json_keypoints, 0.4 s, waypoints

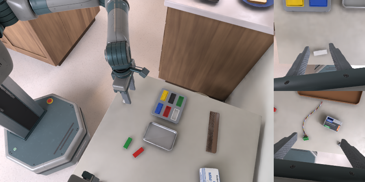R 697 -225 159, 0 0 -100, 0 -100 0, 128. L 637 201 47, 10 2 -99, 16 -99 0, 57. Camera 834 -151 791, -21 44 -87, 92 40 -1
{"right": {"points": [697.6, -224.6, 279.4, 697.3, -150.7, 159.3, 697.3, -298.7, 159.5]}, "left": {"points": [624.3, 198.5, 166.7, 643.0, 162.4, 47.3, 630.6, 238.7, 47.3]}}

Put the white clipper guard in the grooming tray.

{"right": {"points": [698.1, -224.4, 278.8, 698.0, -150.6, 158.7, 698.1, -298.6, 158.9]}, "left": {"points": [601.8, 196.6, 153.7, 620.8, 160.8, 34.3, 607.0, 236.9, 34.3]}}
